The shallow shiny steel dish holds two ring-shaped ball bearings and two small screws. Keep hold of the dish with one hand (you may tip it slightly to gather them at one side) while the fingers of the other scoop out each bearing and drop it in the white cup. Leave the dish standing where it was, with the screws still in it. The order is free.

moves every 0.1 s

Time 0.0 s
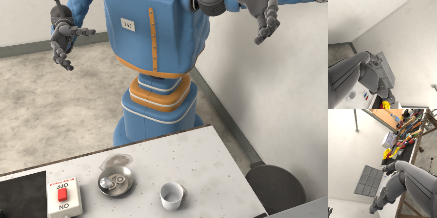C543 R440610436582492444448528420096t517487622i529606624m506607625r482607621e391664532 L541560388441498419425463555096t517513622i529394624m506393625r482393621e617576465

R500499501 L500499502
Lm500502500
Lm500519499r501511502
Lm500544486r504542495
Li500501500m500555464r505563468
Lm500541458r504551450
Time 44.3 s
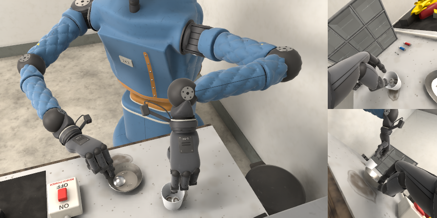C543 R464671368544576452562436455000t516539623i524552625m506545563r486543557e386648465 L511654351494600492485506599008t517471623i525437625m506456575r487460567e582609415

R495498497500496500500 L509480513488499502500
R493498496500494500500t502510497 L510481515485499503500e519511511
R493498495500493500500 L510482515485499503500
R492498494500493500500 L510483515485499502500
R492499494500493500500 L509484514486499502500
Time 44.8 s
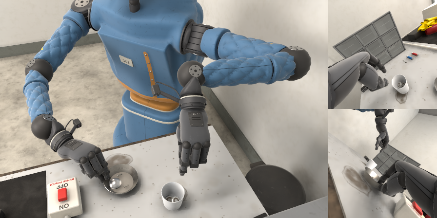C543 R461671365549576457567436462000t516539623i524552625m506545563r486543557e392653464 L516644357490594467482531593008t517471623i525437625m506456575r487460567e592613422

R492498495500494500500 L507487511489500502500
R494498496500495500500 L505491508493500501500
R495498498499497500500e511493493
R497498500499498500500e507493495 L500497502499500500500
R498498500500499500500
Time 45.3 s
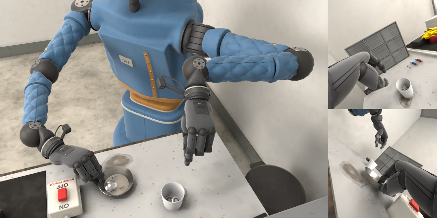C543 R458672363553576461569435468000t516539623i524552625m506545563r486543557e398650461 L518640360488589456481542589008t517471623i525437625m506456575r487460567e595616425

hold
hold
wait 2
Rt503511496
R498498503
hold
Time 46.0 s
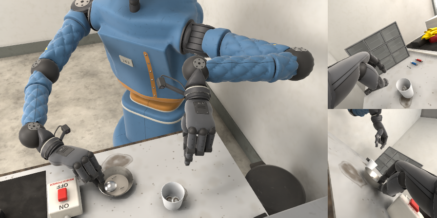C543 R458671363553576462570435468000t516540623i524552625m506545563r486543557e398650460 L518640360488589456481542589008t517471623i525437625m506456575r487460567e596616425

R499498502
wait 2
Rt503509497i499492496
Rt502504499i500497499
Rt500499500i500501500
Ri500501500
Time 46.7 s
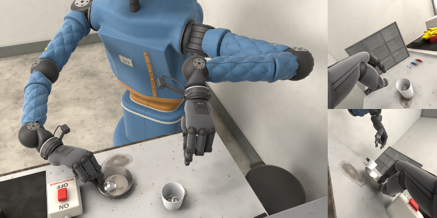C543 R458671363553576462569435468000t516539623i524553625m506545563r486543557e398650460 L518640360488589456481542589008t517471623i525437625m506456575r487460567e595616425

Rt500498500i500501500
Rt500498500i500502500
Rt500496500i500505500m500500501
Rt501492500i501509500m500499505r500499504
Rt501494500m500500506r500498506
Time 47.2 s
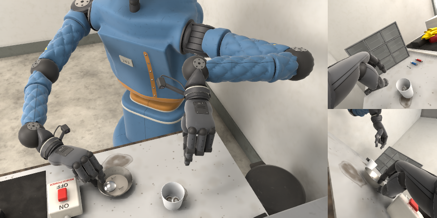C543 R458671363553576462569435468002t516533623i524558625m506545565r487542558e398650460 L518640360488589456481542589008t517471623i525437625m506456575r487460567e595616425

Rt501497500m500500506r500498507
Rm500500506r500499505
R499495502m500499505r500500504
R498492502m500499504
R496485503
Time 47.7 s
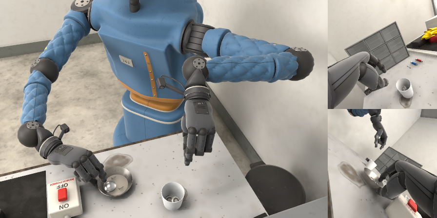C543 R457670362553576462570435468007t517530623i525563625m506544574r487540566e398649460 L518640360488589456481542589008t517471623i525437625m506456575r487460567e595616425

R494480504e494488499
R492474508e486487502
R491470514e479488506
R490467520
R490465522
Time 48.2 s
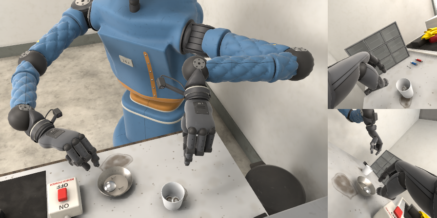C543 R453656367553576462570436468006t517530623i525563625m506544575r487540567e387642463 L518640360488589456481542589008t517471623i525437625m506456575r487460567e596616425

R491472519
R494480514
R497489508
R499495504
hold
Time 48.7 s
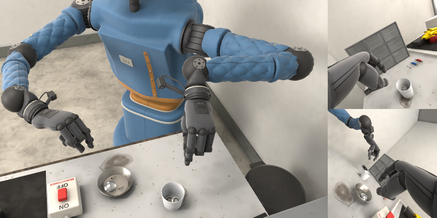C543 R450648373553576462570436468006t517530623i525563625m506544575r487540567e380639467 L518640360488589456481542589008t517471623i525437625m506456575r487460567e596616425

hold
hold
hold
hold
hold
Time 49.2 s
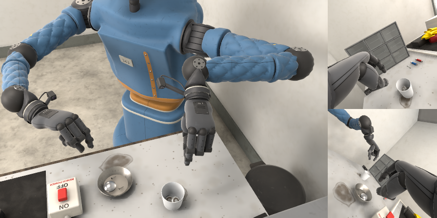C543 R450648373553576462569435468006t517530623i525563625m506544575r487540567e380639467 L518640360488589456481542589008t517471623i525437625m506456575r487460567e596616425

hold
hold
hold
hold
hold
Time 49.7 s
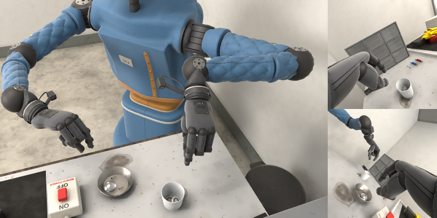C543 R450648373553576462569435468006t517530623i525563625m506544575r487540567e380639467 L518640360488589456481542589008t517471623i525437625m506456575r487460567e596616425

done
